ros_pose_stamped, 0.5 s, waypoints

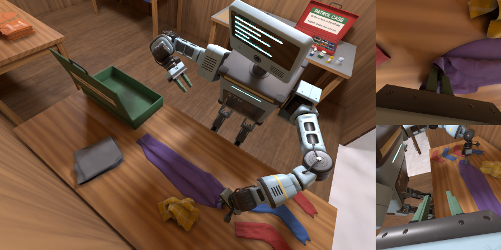R 318 -264 309, 0 82 -57, 100 0 0, 40. L 599 190 22, -5 -22 -98, -20 -96 22, 8. Base. Camera 923 78 941, -53 -26 -81, -57 81 11
right_pose: {position: {x: 0.3176, y: -0.2636, z: 0.3092}, orientation: {x: -0.628, y: -0.626, z: -0.328, w: 0.327}}
right_gripper: {position: 0.0401}
left_pose: {position: {x: 0.5985, y: 0.1903, z: 0.0224}, orientation: {x: 0.989, y: -0.100, z: -0.014, w: 0.111}}
left_gripper: {position: 0.0077}
base: {forward: 0.0000, left: 0.0000, turn_left: 0.000}

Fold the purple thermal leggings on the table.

right_pose: {position: {x: 0.3174, y: -0.2639, z: 0.3093}, orientation: {x: -0.628, y: -0.626, z: -0.329, w: 0.326}}
left_pose: {position: {x: 0.5914, y: 0.1765, z: 0.0697}, orientation: {x: 0.991, y: -0.124, z: -0.009, w: 0.048}}
left_gripper: {position: 0.0063}
base: {forward: 0.0000, left: -0.0001, turn_left: 0.000}
